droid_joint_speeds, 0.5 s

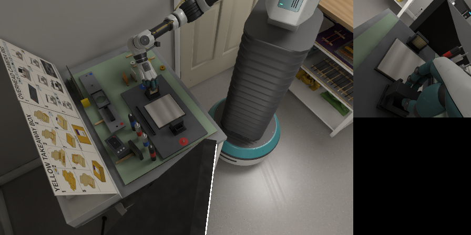R joints 20 45 66 84 -78 -81, 457 -462 893, 13 6 -99, 51 85 12, 15, tips 15 30 124, 24 60 125, 7 61 125, -10 43 56, -22 42 51. Torso joints 448. Base. Camera 1132 50 1948, -46 -25 -85, -47 88 -1

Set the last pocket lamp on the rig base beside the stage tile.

[0.11, -0.09, -0.06, -0.23, -0.12, 0.08, 1.00, 0.000, 0.000, 0.000, 0.000, 0.000, 0.000, 0.000, 0.000, 0.000, 0.000, 0.000, 0.000, 0.000, 0.000, 0.000, 0.000, 0.000, 0.000, 0.000]
